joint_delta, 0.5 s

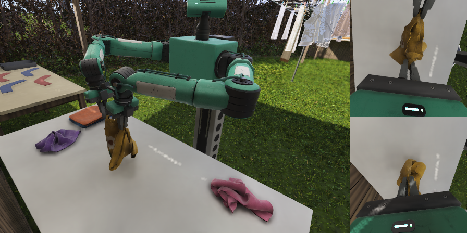R joints 98 28 -99 92 -76 74 -34, 619 -58 1059, -2 22 -97, -100 -8 0, 7. L joints 92 32 -89 96 96 -79 -21, 611 73 1063, 2 -22 -97, -100 -8 0, 7. Torso joints 685. Base. Camera 894 659 1461, -61 -62 -49, -72 69 3

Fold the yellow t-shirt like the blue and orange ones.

R500500500500500500499499 L500500500500500500500499 B484345524
